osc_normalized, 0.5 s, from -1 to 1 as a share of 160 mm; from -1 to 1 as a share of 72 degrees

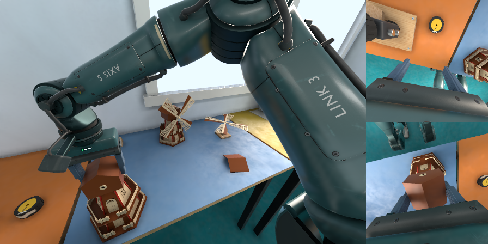R 387 76 170, 0 0 -100, 0 100 0, 77. L 384 358 170, 0 -1 -100, 1 -100 1, 84. Base. Camera 113 -35 449, 80 -33 -50, -38 -92 0

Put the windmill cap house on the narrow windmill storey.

[0.001, 0.000, 0.107, 0.000, 0.000, 0.000, -0.19, 0.000, 0.000, 0.000, 0.000, 0.000, 0.000, -0.53, 0.000, 0.000, 0.000]
